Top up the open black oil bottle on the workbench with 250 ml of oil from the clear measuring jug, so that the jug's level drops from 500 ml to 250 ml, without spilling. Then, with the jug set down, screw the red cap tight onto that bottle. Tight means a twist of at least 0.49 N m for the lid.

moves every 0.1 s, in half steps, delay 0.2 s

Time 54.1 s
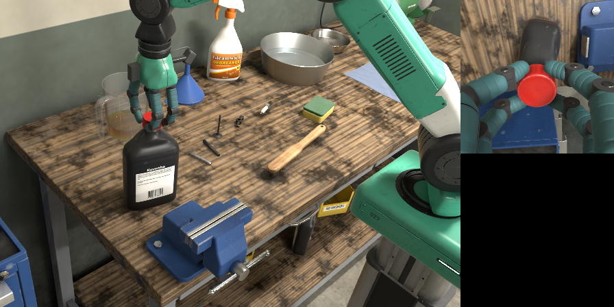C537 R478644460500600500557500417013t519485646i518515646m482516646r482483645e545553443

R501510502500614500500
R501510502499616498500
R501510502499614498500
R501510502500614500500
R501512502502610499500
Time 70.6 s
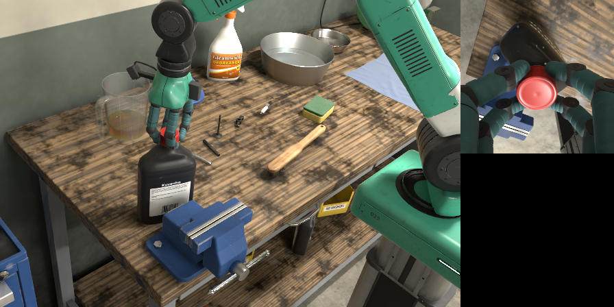C537 R487646449499600501532500595013t520486644i518515644m482514644r482485644e552546437

R500544497499534496500
R500542497498536497500
R500542497498526497500
hold
hold
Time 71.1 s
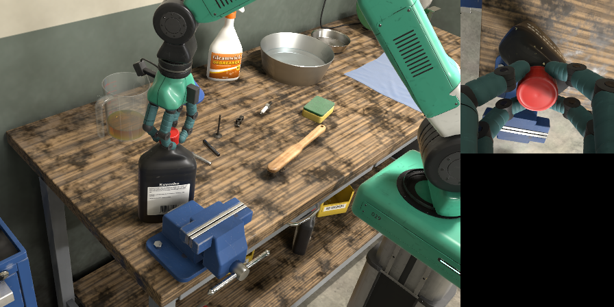C537 R487647449498600501555501584013t520486644i518515644m482515643r482486644e552546437

R502542496498514494500
R502542496498524494500
R502544496499528496500
R502544496499528496500
hold
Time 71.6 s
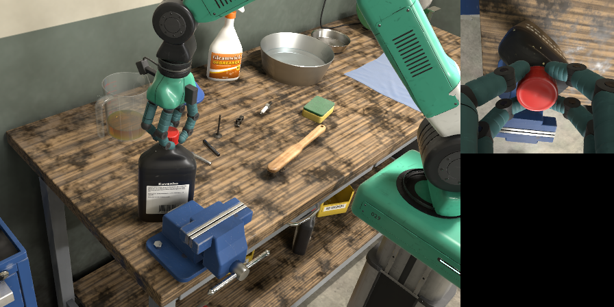C537 R487647449498600501562501578013t520486644i518515644m482515643r482486644e552546437

hold
R502544496498508494500
hold
hold
R502536496498504497500t499519491i500471486m500470486r500529485
